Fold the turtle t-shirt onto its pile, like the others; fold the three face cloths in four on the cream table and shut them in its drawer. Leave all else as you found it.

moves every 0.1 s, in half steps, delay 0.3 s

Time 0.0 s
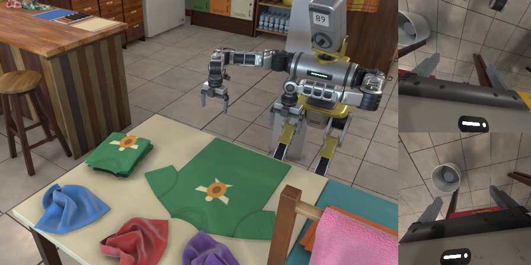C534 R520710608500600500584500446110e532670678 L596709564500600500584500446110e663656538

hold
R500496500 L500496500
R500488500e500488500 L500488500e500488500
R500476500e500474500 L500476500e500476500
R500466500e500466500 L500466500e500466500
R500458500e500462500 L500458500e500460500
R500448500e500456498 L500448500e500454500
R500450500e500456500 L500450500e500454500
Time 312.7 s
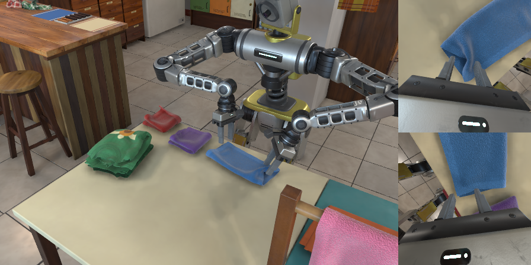C534 R528697527502598482428489431044e467642576 L562697483460591498501503600044e651621475

R488480501510528499500 L482504505506478478500
R490480501510528499500 L482504503506478478500
R490478503510530499500 L482502505506478478500
R490478503508530499500 L483502507508476478500
R490478503508528499500 L482502505507476480500
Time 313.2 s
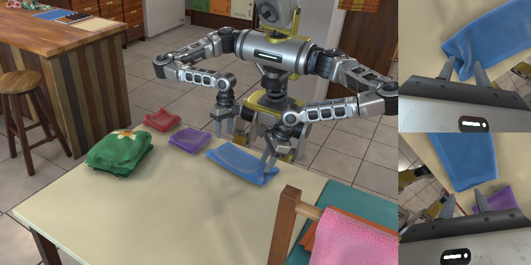C534 R526691527500599489416494447044e467639575 L558695484474596496486500599044e639619471

R490478501510528499500 L482502505505478480500
R490478501510528499500 L484502505506478478500
R490478501508528499507 L484504505505480480500
R490482501506530498500 L490508505503488488500
R492484499502534500500 L498512502
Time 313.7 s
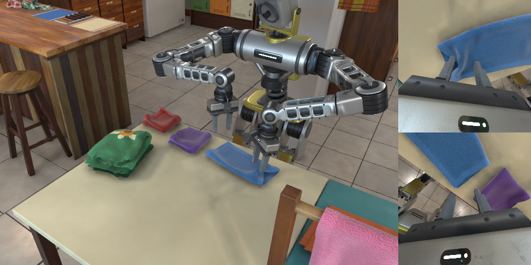C534 R523684528500600498404499472044e467636574 L553696485495600499464499593044e622618469

R492482499500534500500 L500514500
R492482497500532500500 L500516500e496500500
R492484497500534500500 L500516500
R494484498500534500500 L500516500
R492484499500532500500 L500516500
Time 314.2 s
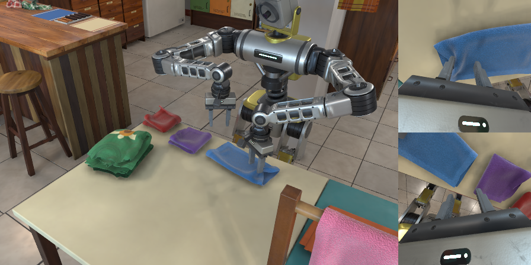C534 R520679528500600500400500503051e466634574 L552699486500600500459500591044e617619469

R492486499500530500500 L500514500
R496490498500520500500 L500508500
hold
R500500500
hold
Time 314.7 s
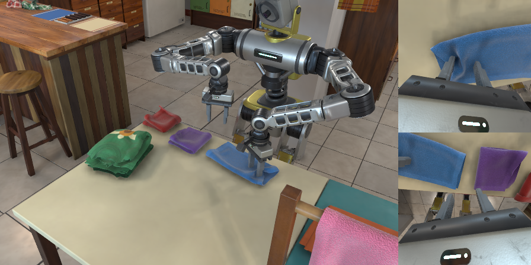C534 R519675528500600500405500530051e465633575 L552703486500600500459500591044e616620469

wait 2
L500500500
hold
L500500500502500500506
L502500498
L502500494500500500510
L503502492
L503502492500500500506
